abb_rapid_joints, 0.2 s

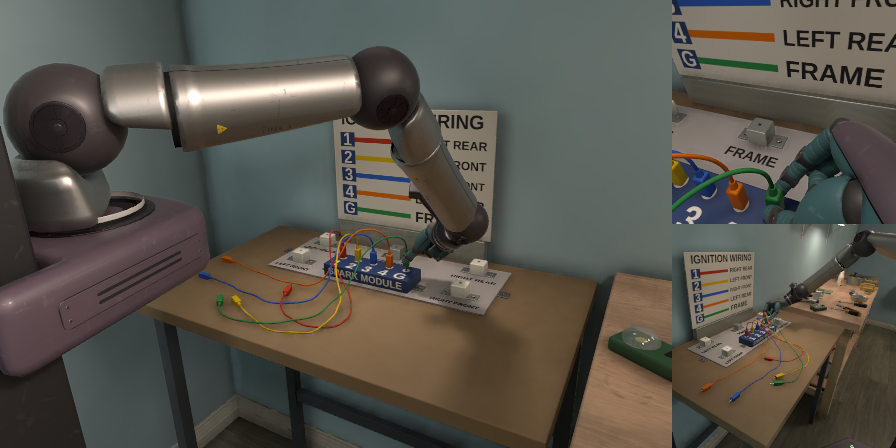R joints 47 89 28 54 44 41 -67, 668 -175 70, 6 66 -74, 100 -4 5, 1, tips 16 35 124, 16 57 125, 7 45 63, -10 43 56, -22 42 51. Torso joints 881. Base. Camera -294 -489 503, 84 43 -33, 44 -90 -5
MoveAbsJ [47.1,88.6,28.2,54.3,44.4,41.1,-67.4], vmax, fine, tool0;
g_MoveTo 1.3;
Set_thumb [15.7,35.0,123.8];
Set_index [15.9,57.3,125.2];
Set_middle [6.6,45.2,63.0];
Set_ring [-10.4,42.5,55.8];
Set_little [-21.9,41.6,50.5];
Set_torso [880.9];
Set_base [0.0,0.0,0.0];

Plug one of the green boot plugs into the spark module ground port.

MoveAbsJ [47.8,89.2,29.2,54.6,44.7,40.8,-69.2], vmax, fine, tool0;
g_MoveTo 0.6;
Set_thumb [17.2,53.8,116.8];
Set_index [19.2,39.0,117.4];
Set_middle [6.6,44.6,63.1];
Set_ring [-10.6,42.2,56.0];
Set_little [-21.5,41.6,50.4];
